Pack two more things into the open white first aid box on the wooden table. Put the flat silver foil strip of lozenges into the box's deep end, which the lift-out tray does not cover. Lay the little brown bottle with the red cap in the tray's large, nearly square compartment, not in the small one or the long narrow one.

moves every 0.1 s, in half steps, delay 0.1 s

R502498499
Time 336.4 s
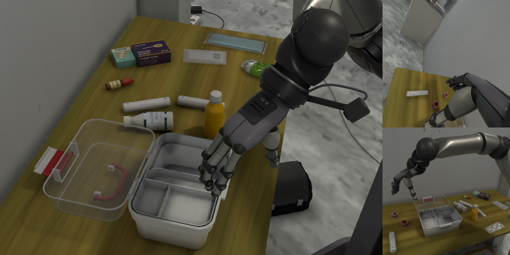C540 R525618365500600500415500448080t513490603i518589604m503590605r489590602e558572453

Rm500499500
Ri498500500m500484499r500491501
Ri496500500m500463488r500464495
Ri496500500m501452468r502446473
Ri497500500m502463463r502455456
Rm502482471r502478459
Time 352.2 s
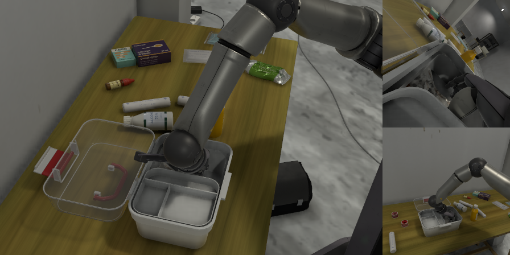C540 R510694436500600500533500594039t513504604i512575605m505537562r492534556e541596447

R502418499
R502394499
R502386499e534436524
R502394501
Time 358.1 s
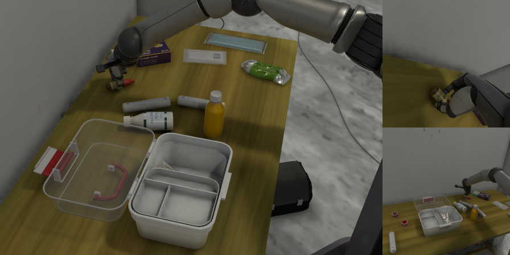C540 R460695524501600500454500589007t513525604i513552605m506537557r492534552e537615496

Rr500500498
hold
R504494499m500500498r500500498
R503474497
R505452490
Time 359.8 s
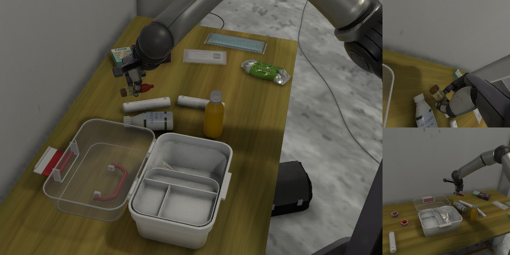C540 R478668476500600500453500588007t513525604i513552605m506538553r492535547e548581479

R563480342
R563484342e512484411
R562488341e511490407
R562494341e512498403
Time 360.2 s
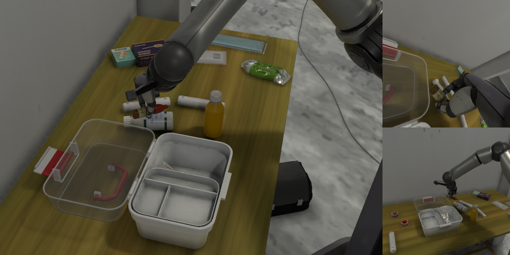C540 R487665452500600500453500588007t513525604i513552605m506538553r492535547e550578466

R562500341499498498500
R563504342
R561508343
R560512347
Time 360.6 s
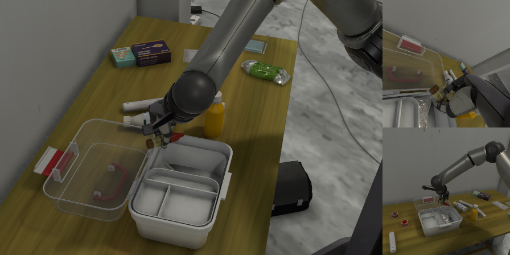C540 R496664428500600500452500588007t513525604i513552605m506538553r492535547e552580451

R556518361
R549524382
R536530415e510534435
R524534445e505530453
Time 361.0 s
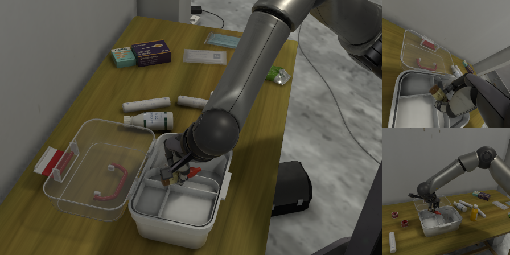C540 R504667408500600500452500588007t513525604i513552605m506538553r492535547e553585439

R513526471
hold
hold
hold
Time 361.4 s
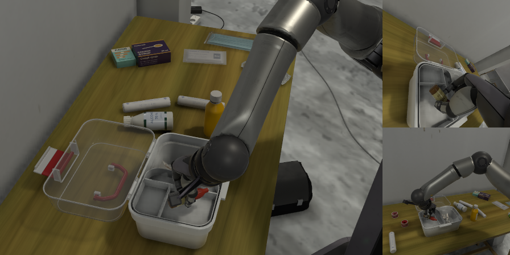C540 R506671403501600500452500588007t513525604i513552605m506538553r492535547e553588435

hold
hold
hold
hold
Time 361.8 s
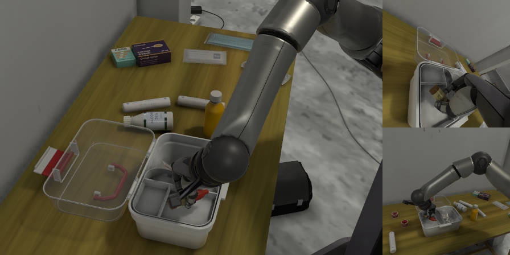C540 R506672402501600500452500588007t513525604i513552605m506538553r492535547e553588435

R501500502
hold
hold
R502498501
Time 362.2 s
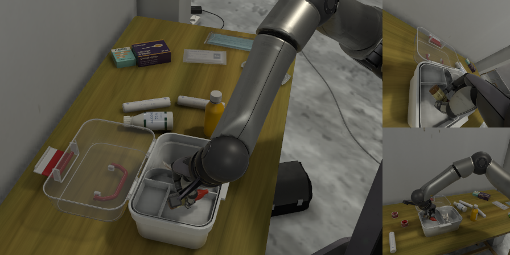C540 R506672403501600500452500588007t513525604i513552605m506538553r492535547e553588435

hold
hold
hold
R502510499
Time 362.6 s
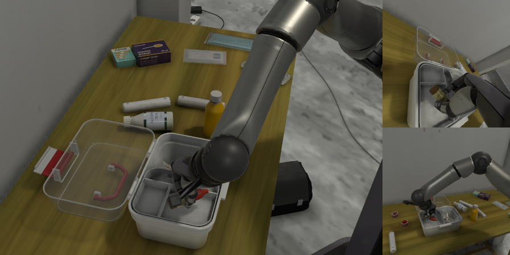C540 R506672403501600500452500588007t513525604i513552605m506538553r492535547e553588435

R502520499
R502530499
R502532499
R502530499
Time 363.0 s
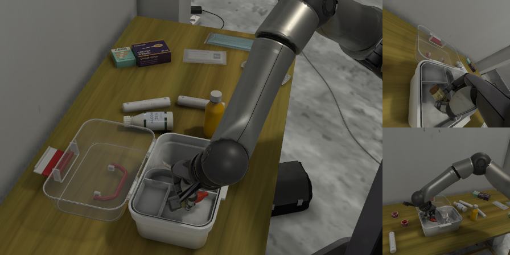C540 R506675403501600500452500588007t513525604i513552605m506538553r492535547e552590435

R502526499
R502518499
hold
hold
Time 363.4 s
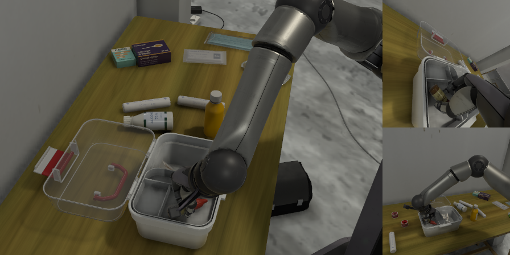C540 R506679403501600500452500588007t513525604i513552605m506538553r492535547e552591434

hold
hold
Rt501506498i501494498
Rt499500500i500499500
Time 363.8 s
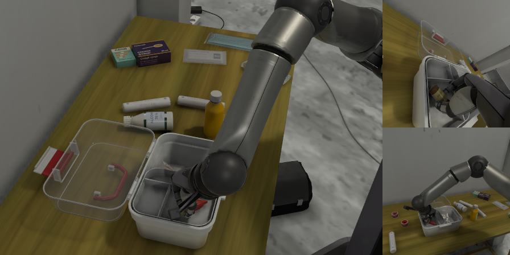C540 R506679403501600500452500588007t513525604i513552605m506538553r492535547e552592434

Rt500498500i500502500
Rt500497500i500503500
Rt500497500i500504500
Rt500492500i500508500m500499502r500499502
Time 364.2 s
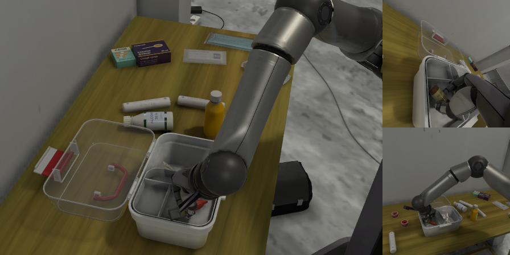C540 R506679403501600500452500588011t513522604i513555605m506538553r492535547e552592434

Rt500491500i500510500m500500505r500499504
Rt500492500i500509500m500500505r500500505
Rm500500505r500499505
Rm499500504r500499504
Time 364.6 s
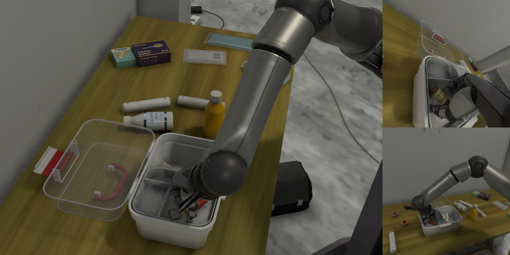C540 R506679403501600500452500588025t513514604i513565605m506538557r492535551e552592434

Rm499499504r500499503
Rm500499503r500500502
R502488499m500499502
R502470499
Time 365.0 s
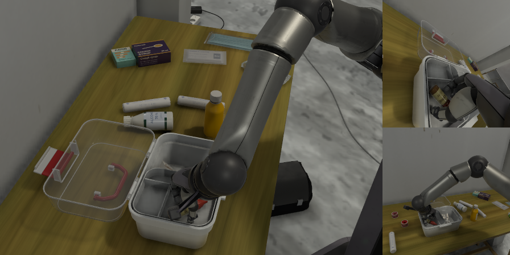C540 R506679403501600500452500588026t513512604i513566605m505537562r492534555e552592434

R502442501
R505412503
R512388511
R526372524e540420547
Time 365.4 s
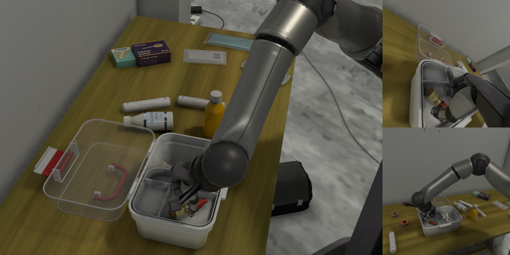C540 R506671403500600500452500588026t513512604i513566605m505536562r492534555e554586437

R543372542
R558382558
R565404567
R565428567
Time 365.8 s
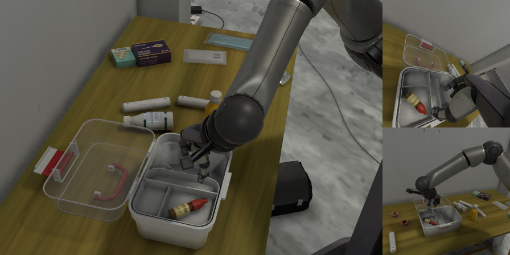C540 R512652409500600500452501588026t513512604i513566605m505536562r492534555e561572447

R550452552
R532472532
hold
hold
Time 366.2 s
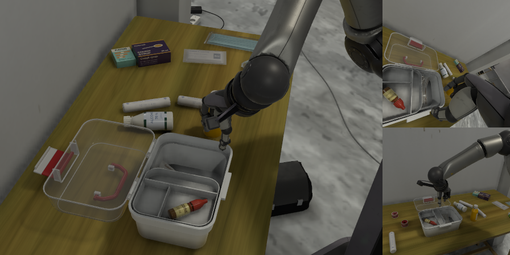C540 R520644417500600499452501588026t513512604i513566605m505536562r492534555e566567455

hold
hold
hold
hold
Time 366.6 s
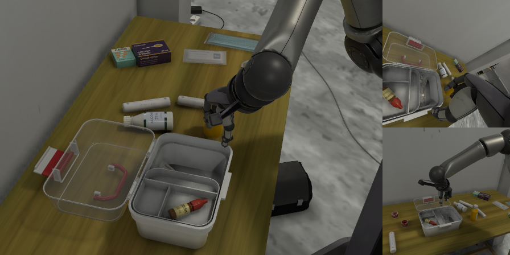C540 R520644417501600500452500588026t513512604i513566605m505536562r492534555e566567455

hold
hold
hold
hold
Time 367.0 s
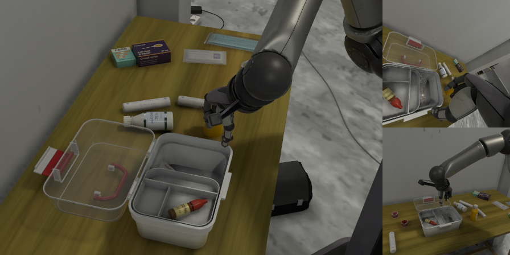C540 R520644417501600500452500588026t513512604i513566605m505536562r492534555e566567455

done
